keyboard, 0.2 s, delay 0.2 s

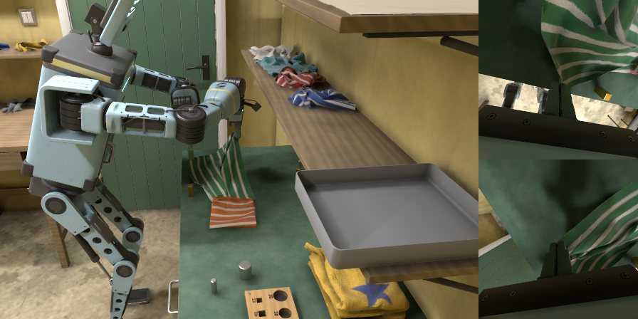R -4 633 1406, 7 99 14, -8 15 -99, 2. L -192 712 1368, 11 98 -18, 24 -20 -95, 2. Base. Camera 1600, 0 47 88, 100 0 0

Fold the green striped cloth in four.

R> a1 r22 s16 i2 e3 x1 L> d2 r7 s2 e4 l2 x1
